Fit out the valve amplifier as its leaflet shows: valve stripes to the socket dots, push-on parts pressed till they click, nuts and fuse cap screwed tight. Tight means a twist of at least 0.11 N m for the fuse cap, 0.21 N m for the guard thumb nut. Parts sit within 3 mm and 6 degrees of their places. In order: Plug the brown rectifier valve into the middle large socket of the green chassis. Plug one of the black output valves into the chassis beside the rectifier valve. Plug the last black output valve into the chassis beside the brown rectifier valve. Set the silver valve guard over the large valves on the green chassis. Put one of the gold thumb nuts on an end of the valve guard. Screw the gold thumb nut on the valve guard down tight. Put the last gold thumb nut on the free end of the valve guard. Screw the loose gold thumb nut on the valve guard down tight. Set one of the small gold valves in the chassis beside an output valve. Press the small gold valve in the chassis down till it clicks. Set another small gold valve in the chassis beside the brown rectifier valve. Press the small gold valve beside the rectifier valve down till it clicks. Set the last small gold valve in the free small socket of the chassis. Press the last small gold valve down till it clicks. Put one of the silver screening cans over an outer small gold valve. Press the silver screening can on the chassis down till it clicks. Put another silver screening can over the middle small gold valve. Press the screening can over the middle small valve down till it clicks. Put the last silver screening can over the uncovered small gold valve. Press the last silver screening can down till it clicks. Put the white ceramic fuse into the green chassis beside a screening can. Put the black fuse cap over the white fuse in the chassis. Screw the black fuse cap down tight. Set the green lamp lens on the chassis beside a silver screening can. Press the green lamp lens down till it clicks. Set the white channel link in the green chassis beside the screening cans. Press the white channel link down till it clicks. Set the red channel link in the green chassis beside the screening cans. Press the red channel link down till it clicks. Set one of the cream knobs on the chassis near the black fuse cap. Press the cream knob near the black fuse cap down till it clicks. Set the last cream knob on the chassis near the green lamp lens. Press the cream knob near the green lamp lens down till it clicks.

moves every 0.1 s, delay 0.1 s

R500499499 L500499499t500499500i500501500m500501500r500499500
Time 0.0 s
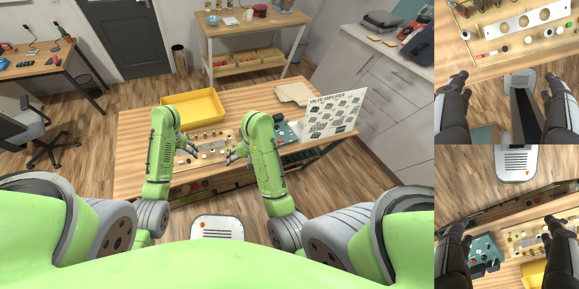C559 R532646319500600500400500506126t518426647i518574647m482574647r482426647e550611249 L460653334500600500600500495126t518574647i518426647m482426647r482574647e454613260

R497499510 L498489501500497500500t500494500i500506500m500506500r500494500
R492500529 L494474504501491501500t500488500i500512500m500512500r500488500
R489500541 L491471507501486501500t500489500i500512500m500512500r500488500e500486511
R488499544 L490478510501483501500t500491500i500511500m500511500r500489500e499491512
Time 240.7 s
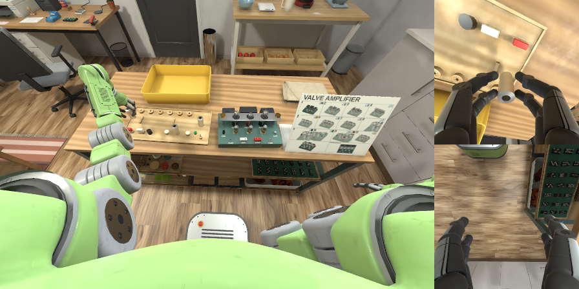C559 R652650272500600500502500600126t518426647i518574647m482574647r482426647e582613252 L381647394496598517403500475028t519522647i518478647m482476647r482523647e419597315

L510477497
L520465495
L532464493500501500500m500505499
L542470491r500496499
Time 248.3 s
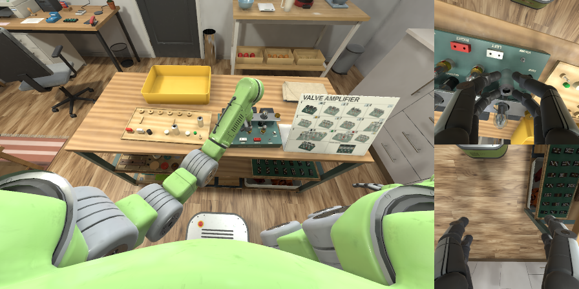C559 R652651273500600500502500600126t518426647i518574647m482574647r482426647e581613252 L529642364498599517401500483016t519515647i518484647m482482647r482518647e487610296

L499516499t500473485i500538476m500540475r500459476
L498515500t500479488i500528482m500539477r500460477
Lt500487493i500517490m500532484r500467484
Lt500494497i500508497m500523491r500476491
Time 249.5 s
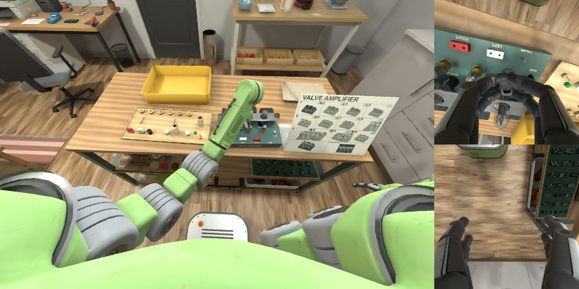C559 R652651273500600500502500600126t518426647i518574647m482574647r482426647e582613254 L529643365498598518401501483000t519508643i518496642m482483646r482518646e488611297

L498480499t500522504i500473505m500485501r500514501
L481484499500501500500t500514502
L460493500
L449498502500501500500t500501500i500498500r500502500
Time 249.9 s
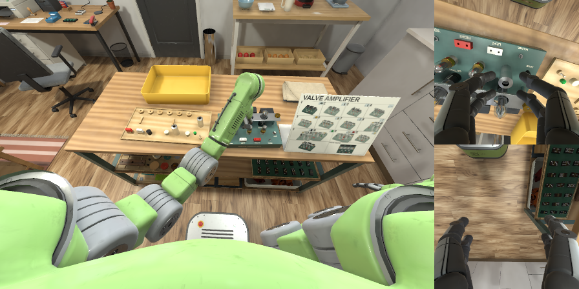C559 R651651272500600500502500600126t518426647i518574647m482574647r482426647e581613252 L526637364497598517401500484043t519530647i518471647m482471647r482529647e486608296

L446500504500502500500m500499500
L446501504
L447501503499501501500
L448500502499501501500
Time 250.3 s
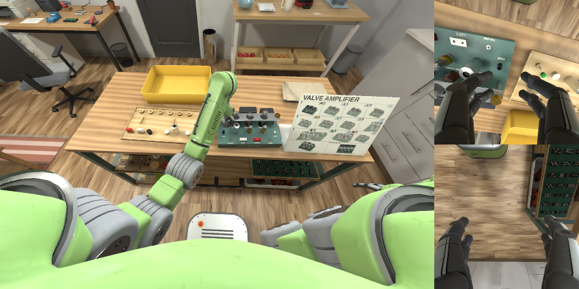C559 R652651273500600500502500600126t518426647i518574647m482574647r482426647e582613252 L504637366499598517401501486047t519531647i518469647m482469647r482531647e474611294

L448500502500502500500
L447501503
L446502503500501501500
L448504503500501501500
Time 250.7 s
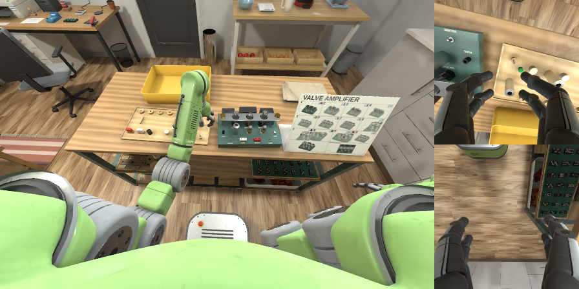C559 R652651273500600500502500600126t518426647i518574647m482574647r482426647e582613253 L482637368499598517401501488047t519531647i518469647m482469647r482531647e464612292

L449507503500501501500
L449509503500501501500
L450513503500502501500
L458519502
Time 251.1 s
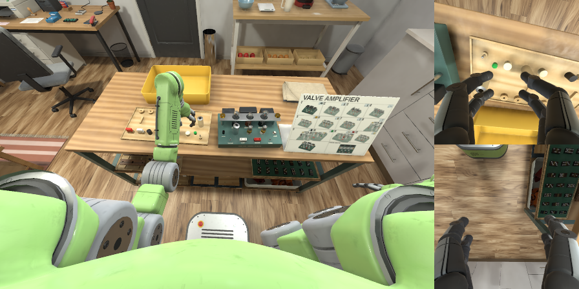C559 R652651273500600500502500600126t518426647i518574647m482574647r482426647e582613252 L459640369499599517400501490047t519531647i518469647m482469647r482531647e455614291

L468524501
L481518500500500500500
hold
L499500499
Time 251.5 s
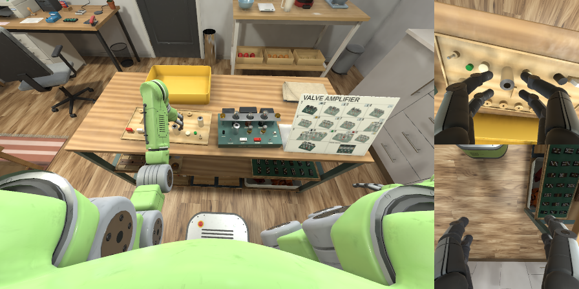C559 R652651272500600500502500600126t518426647i518574647m482574647r482426647e582613252 L446648371499599517400501492047t519531647i518469647m482469647r482531647e450619290

L500500499
hold
L500505500
L500511500501501501500
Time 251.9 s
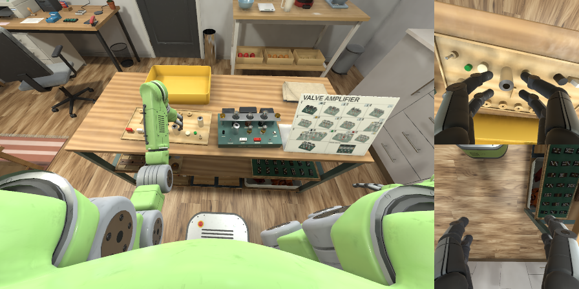C559 R652651273500600500502500600126t518426647i518574647m482574647r482426647e582613253 L445649371499599517400500492047t519531647i518469647m482469647r482531647e450619290

L500514499
L500515499500500500500
L499513499
L499508499
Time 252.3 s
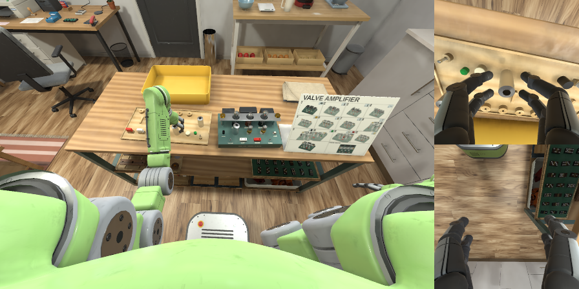C559 R652651273500600500502500600126t518426647i518574647m482574647r482426647e582613252 L446654371498599517400499492047t519531647i518469647m482469647r482531647e450622289

L499504499
hold
hold
Lt500498500i500502500m500502500r500498500
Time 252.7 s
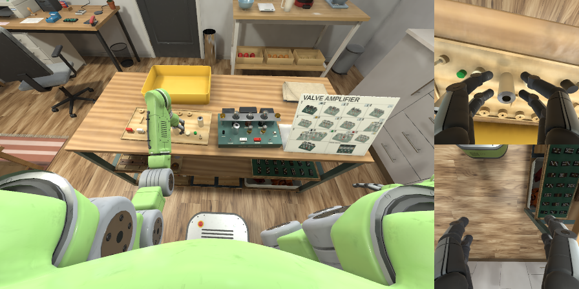C559 R652651273500600500502500600126t518426647i518574647m482574647r482426647e582613252 L446657371498599517400500492047t519531647i518469647m482469647r482531647e450623288

Lt500495500i500506500m500506500r500495500
Lt500495500r500495500
Lt500495500i500506500m500506500r500495500
Lt500495500i500505500m500505500r500495500
Lt500497499i500505499m500504499r500496499
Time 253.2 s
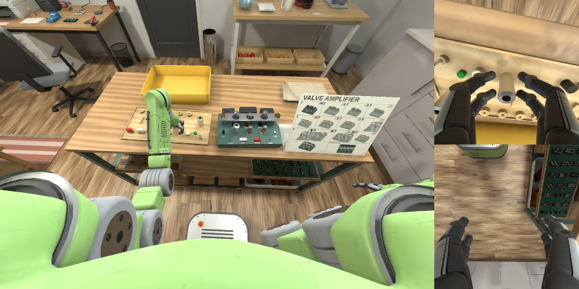C559 R652651273500600500502500600126t518426647i518574647m482574647r482426647e582613252 L446657371498598517400500492036t519526647i518474647m482474647r482526647e450623288

Lt500490497i500515495m500515495r500486496
Lt500484494i500523491m500524491r500477491
Lt500486495m500522492r500478492
Lt500506503i500490504m500499501r500499501
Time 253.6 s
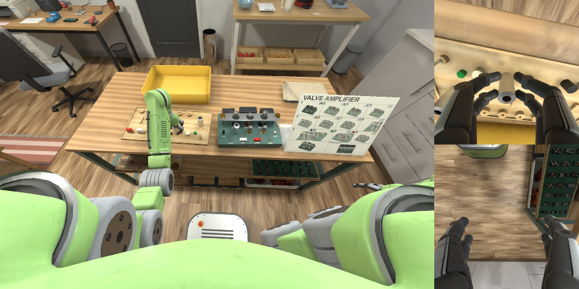C559 R652651273500600500502500600126t518426647i518574647m482574647r482426647e582613252 L446657371498599517400500492012t519516644i518488643m482479646r482523646e450623288

L499499499
L499495499
L499490499
L499481499r500497500
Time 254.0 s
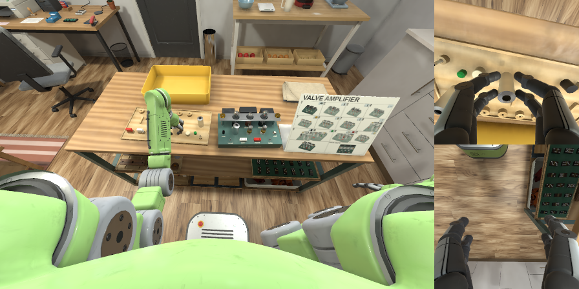C559 R652651273500600500502500600126t518426647i518574647m482574647r482426647e582613252 L446656371498599517400500492024t519521647i518480646m482477647r482524647e450623288

L500474499
L500479499m500502500r500497499
hold
Lr500497499
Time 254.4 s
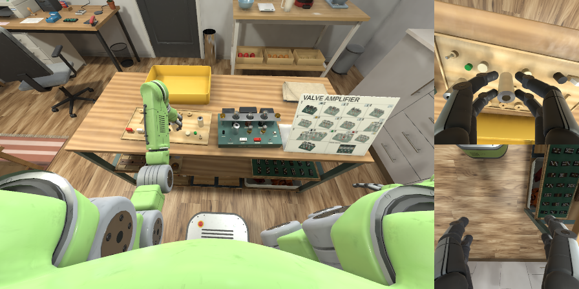C559 R652651273500600500502500600126t518426647i518574647m482574647r482426647e582613252 L446648371498598518400500492027t519522647i518478647m482476647r482523648e450619290

Lm500503499r500497499
L499498499m500504499
L504485499
L510468499m500504499r500497499
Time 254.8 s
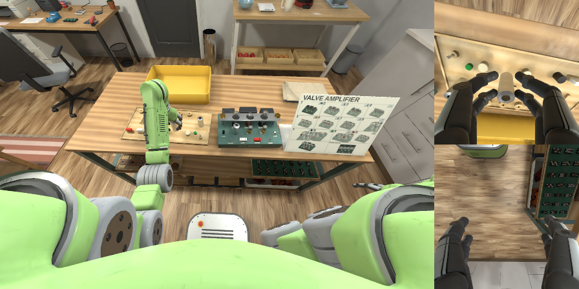C559 R652651272500600500502500600126t518426647i518574647m482574647r482426647e582613252 L446647371498598517400500492028t519522647i518478647m482476647r482523647e450618290

L521461498
L533463497500501500500m500505499
L542469497m500505499
L547475497500501500500m500505498
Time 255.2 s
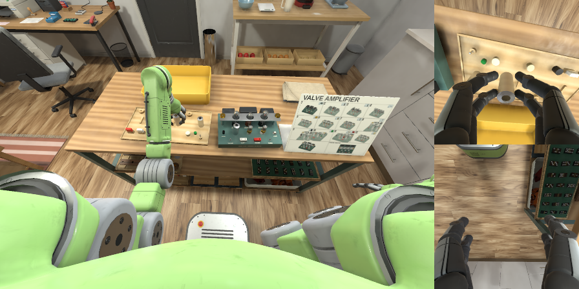C559 R652651272500600500502500600126t518426647i518574647m482574647r482426647e582613252 L455633370498598517400499493028t519522647i518478647m482477647r482523647e454609292

L550481496500502500500m500505498
L551486496m500505498r500496499
L552490496500501499500
L553493496500501499500
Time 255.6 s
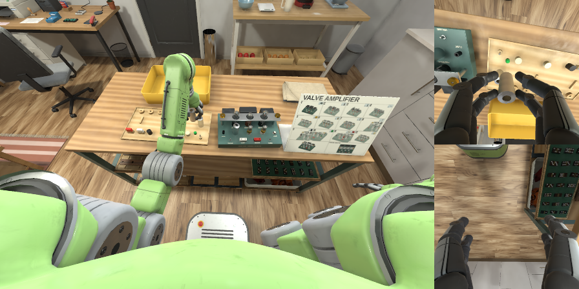C559 R652651273500600500502500600126t518426647i518574647m482574647r482426647e582613252 L476624369498598518400499495028t519522647i518478647m482478646r482523647e462602293

L553496496500502499500r500495498
L552499496m500505499
L553500495500501499500r500494498
L553500495500502499500
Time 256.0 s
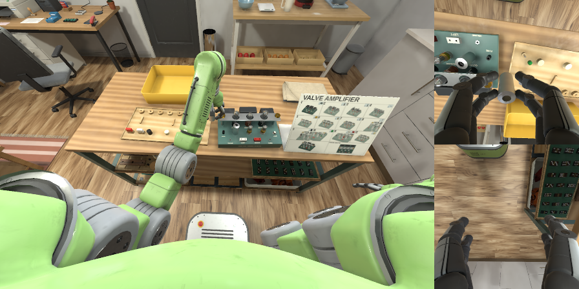C559 R652651273500600500502500600126t518426647i518574647m482574647r482426647e582613252 L500623367498599517400499497028t519522647i518478647m482478646r482523646e473599295

L553501496
L552503496
L552505496501501499500r500494499
L552506496501502499500
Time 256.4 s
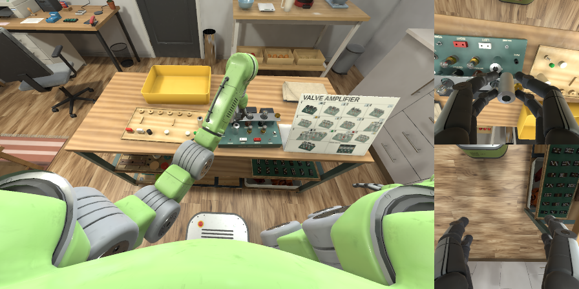C559 R652651272500600500502500600126t518426647i518574647m482574647r482426647e581613252 L523624365498599517400499498028t519522647i518478647m482477647r482523646e486599299

L547511496501502499500m500506499
L540516496r500493499
L524512498
L508504499
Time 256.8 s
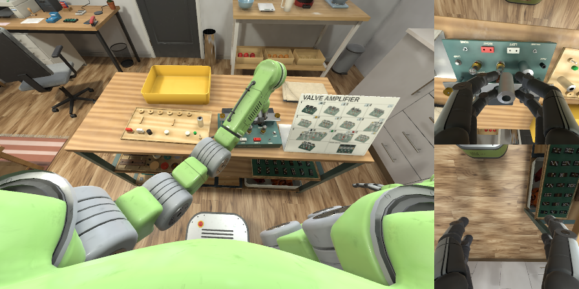C559 R651651272500600500502500600126t518426647i518574647m482574647r482426647e581613252 L544629363498599517400498500028t519522647i518478647m482477647r482523647e498599301

Lm500507498
Lr500494498
hold
Lr500493498
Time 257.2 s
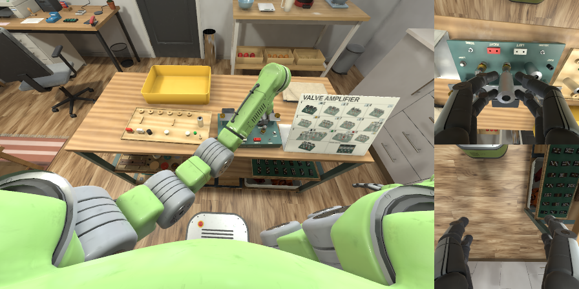C559 R651651272500600500502500600126t518426647i518574647m482574647r482426647e581613252 L547630363499598517400499500028t519522647i518478647m482477647r482522647e499600301

hold
L499503499r500493498
L498511499
L498517498499501500500m500508498
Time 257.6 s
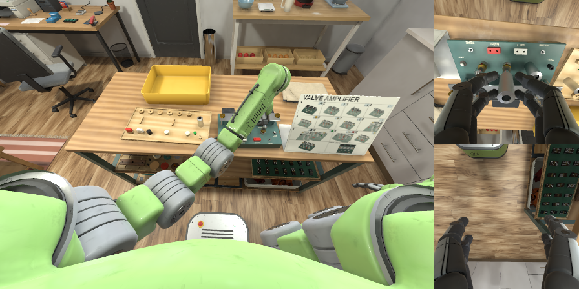C559 R651651272500600500502500600126t518426647i518574647m482574647r482426647e581613252 L547631363499598517400499500028t519522647i518478647m482477647r482522647e499600300

L498518498
L499517499
L499518499
L499515498r500493498
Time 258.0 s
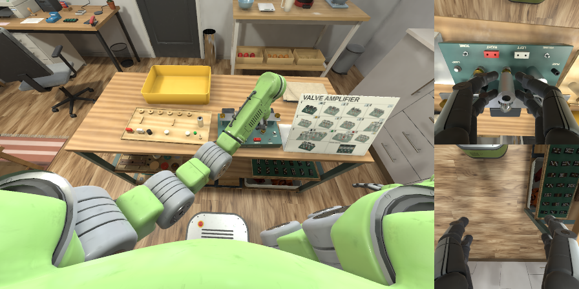C559 R652651272500600500502500600126t518426647i518574647m482574647r482426647e581613252 L546639363499599516400499501028t519522647i518478647m482477647r482522647e498604300

L499510498m500508497r500493497
L499505499
L499504499
L499504499
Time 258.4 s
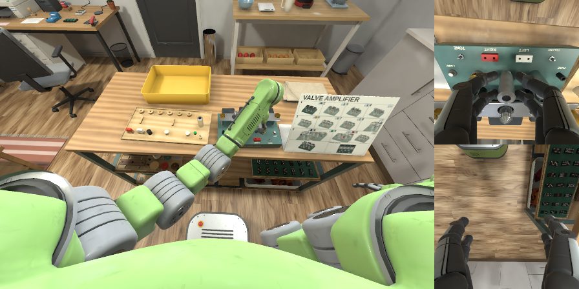C559 R652651272500600500502500600126t518426647i518574647m482574647r482426647e581613252 L546644363499599516400499501028t519522647i518478647m482478646r482523646e497607299

L499504499r500492498
L498503499
hold
Lm500508498
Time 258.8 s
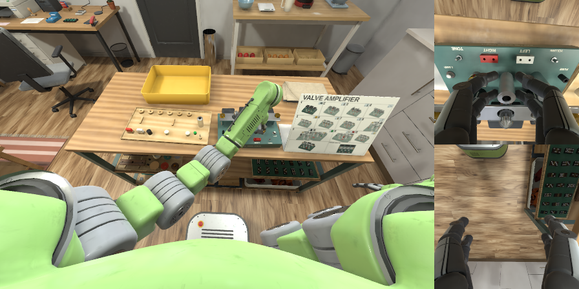C559 R651651272500600500502500600126t518426647i518574647m482574647r482426647e581613252 L546646363499599516400499501028t519522647i518478647m482478646r482523646e497608299

Lr500491498
hold
Lt500506500i500495500m500502499r500497499
Lt500507500i500493500m500499499r500500499
Lm500498499r500501499
Lm500498500r500501499
